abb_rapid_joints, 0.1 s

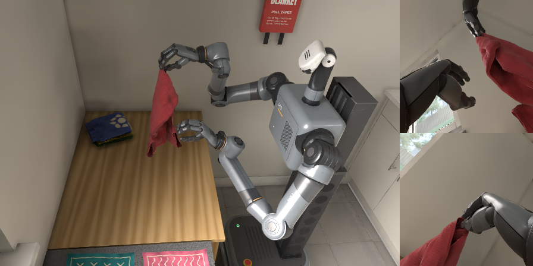R joints 48 34 -12 129 9 -85 36, 593 -163 570, 76 5 -65, 65 4 76, 0, tips 17 41 124, 24 57 124, 6 56 125, -13 50 121. L joints 25 28 -57 116 -73 -64 88, 533 -16 365, 97 -7 -24, -24 2 -97, 42, tips 17 -18 123, 26 -76 125, 6 -76 125, -15 -76 121. Torso joints 637. Base. Camera 650 901 1156, -15 -75 -65, -99 14 8
T_ROB_R: MoveAbsJ [47.7,34.0,-12.1,129.0,8.8,-84.9,36.4], vmax, fine, tool0;
T_ROB_R: g_MoveTo 0.0;
T_ROB_R: Set_thumb [16.5,41.4,123.5];
T_ROB_R: Set_index [24.4,56.8,124.3];
T_ROB_R: Set_middle [5.6,56.5,125.4];
T_ROB_R: Set_ring [-12.9,50.4,120.8];
T_ROB_L: MoveAbsJ [25.1,27.8,-56.7,115.7,-73.2,-63.8,87.8], vmax, fine, tool0;
T_ROB_L: g_MoveTo 41.6;
T_ROB_L: Set_thumb [16.6,-17.8,123.4];
T_ROB_L: Set_index [26.2,-75.9,124.8];
T_ROB_L: Set_middle [5.6,-75.7,124.9];
T_ROB_L: Set_ring [-15.2,-76.3,120.7];
Set_torso [637.0];
Set_base [0.0,0.0,0.0];

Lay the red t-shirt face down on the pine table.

T_ROB_R: MoveAbsJ [47.7,34.0,-12.0,129.1,8.9,-84.8,36.4], vmax, fine, tool0;
T_ROB_R: Set_thumb [21.7,74.4,106.2];
T_ROB_R: Set_index [23.4,39.4,116.5];
T_ROB_R: Set_middle [5.6,45.2,120.0];
T_ROB_R: Set_ring [-12.7,50.2,120.7];
T_ROB_L: MoveAbsJ [27.5,24.6,-59.3,109.3,-83.4,-66.5,93.6], vmax, fine, tool0;
T_ROB_L: g_MoveTo 41.7;
T_ROB_L: Set_thumb [16.7,-17.6,123.4];
T_ROB_L: Set_index [26.1,-76.0,124.8];
T_ROB_L: Set_middle [5.6,-76.2,124.9];
T_ROB_L: Set_ring [-15.4,-75.8,120.6];
